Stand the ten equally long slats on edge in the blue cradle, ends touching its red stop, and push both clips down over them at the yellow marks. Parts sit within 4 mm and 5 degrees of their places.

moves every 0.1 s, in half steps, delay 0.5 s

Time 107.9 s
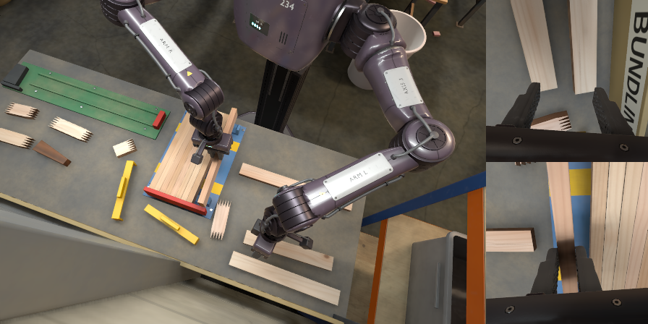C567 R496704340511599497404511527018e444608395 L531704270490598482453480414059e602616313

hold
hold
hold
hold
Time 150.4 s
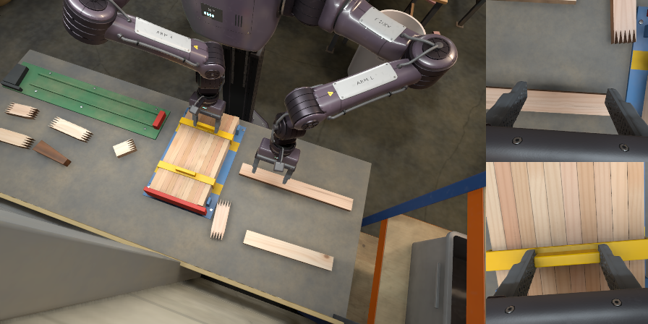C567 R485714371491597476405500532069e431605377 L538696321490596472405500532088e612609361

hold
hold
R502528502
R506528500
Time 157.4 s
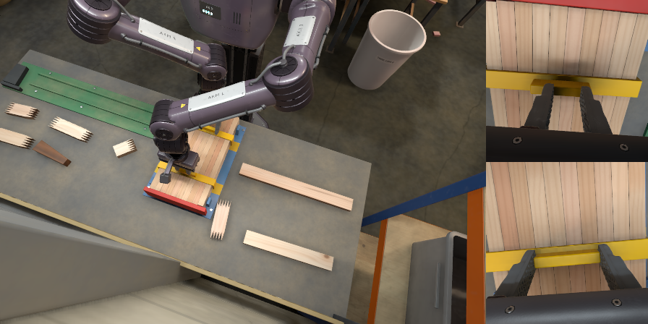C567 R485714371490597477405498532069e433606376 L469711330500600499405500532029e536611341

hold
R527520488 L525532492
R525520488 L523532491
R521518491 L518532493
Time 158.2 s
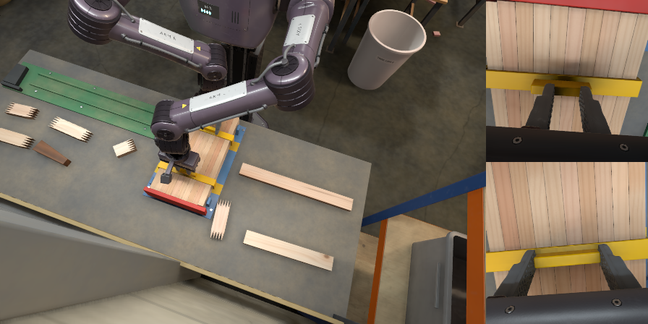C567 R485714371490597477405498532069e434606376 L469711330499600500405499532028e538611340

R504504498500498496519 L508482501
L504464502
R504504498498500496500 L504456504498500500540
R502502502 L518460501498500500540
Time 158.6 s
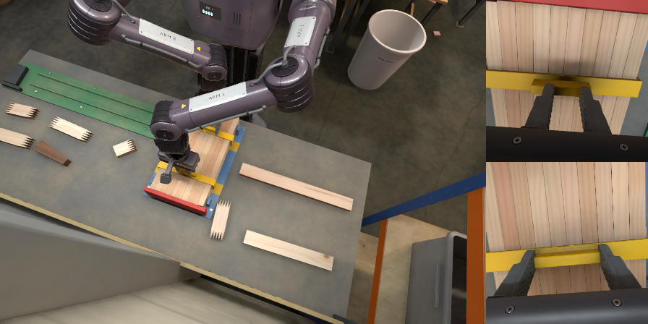C567 R485714371490597477405498532069e434606376 L469711330500600500405500532028e537611340

R504496502 L534462498496500502540
R504486502 L556470496494500504540
R504472502500500500522 L577480493492500503540e575478493
R502458502 L591488492490500503540
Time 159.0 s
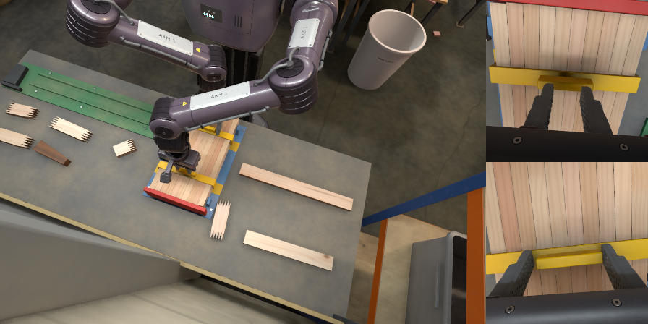C567 R485714371491597477405498532076e432606376 L470707329500600500405500532030e538608340

R500448502 L599494493488500503540
R500444502 L601496491488500503540
R500444502e487458513 L601498491488500503500
R500454502e497452514 L599496490488500503500
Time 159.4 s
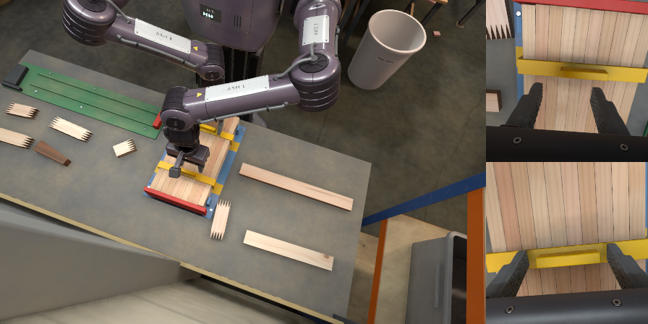C567 R485713371492597477405500532095e431605376 L479698328498600496405500532061e547603339

R500466502e505454512 L599496490488500503500
R500480502e503470508 L599496490488500503500
L595496490490500503500
R498498504 L585496492490500503500
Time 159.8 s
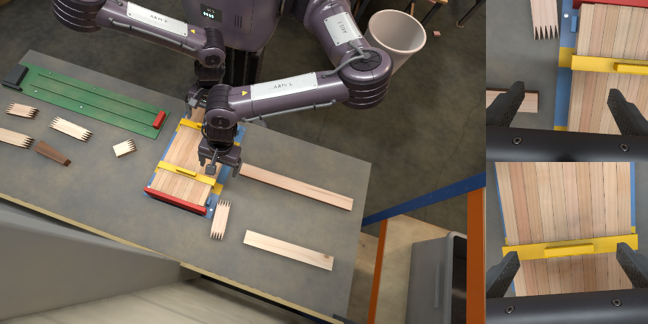C567 R485701371492597477405500532110e429598378 L501697326495599487405500532101e569600340

L569498494492498501500
L546498497494498502500
L526498500496500500500
L510498501
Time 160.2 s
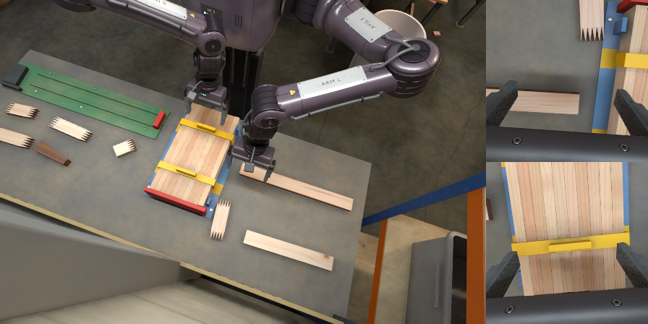C567 R485694371492597477405500532110e429589381 L523696323492597478405500532110e593600348

hold
hold
hold
R500500502
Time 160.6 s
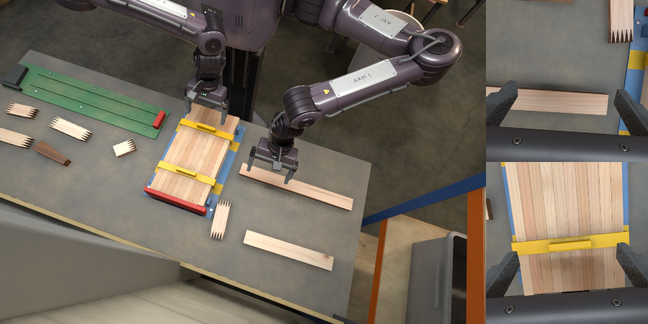C567 R485694371492597477405500532110e429589381 L537696322490596472405499532110e610604359

hold
hold
hold
hold
hold
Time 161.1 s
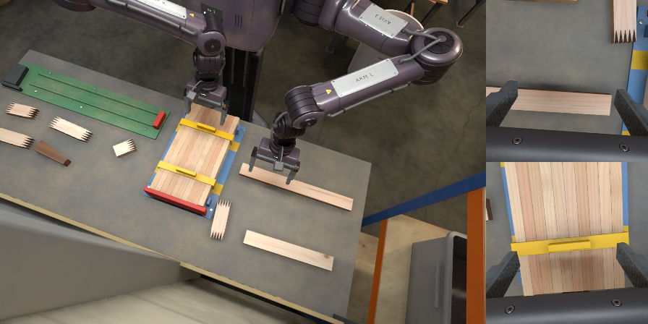C567 R485694371492597477405500532110e429589381 L538696321491596472405500532110e611605361

hold
hold
hold
hold
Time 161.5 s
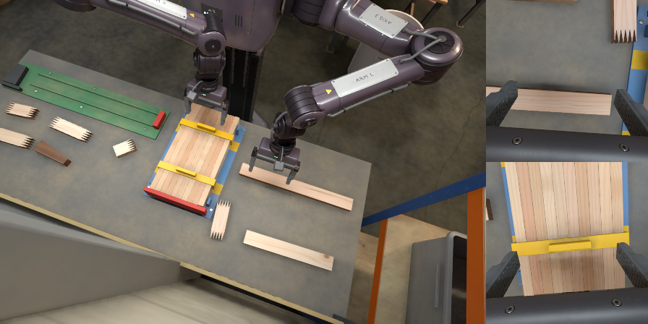C567 R485694371492597477405500532110e429589381 L538696321491596472405500532110e611605361

hold
hold
hold
hold
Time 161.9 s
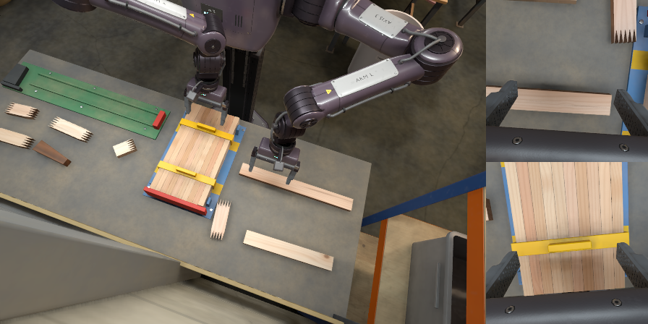C567 R485694371492597477405500532110e429589381 L538696321491596472405500532110e611605361

done
